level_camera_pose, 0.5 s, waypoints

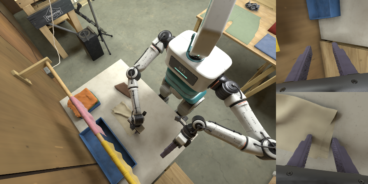R -76 1136 203, -17 98 -7, 67 7 -74, 48. L 118 864 24, -58 64 -50, 49 77 42, 49. Base. Camera 1152, -3 91 42, 100 4 0
R481784301483598493567507426048 L530716256442564450549577542049 B500500500

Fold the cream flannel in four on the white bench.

R480785302482598494567507426026 L529716256
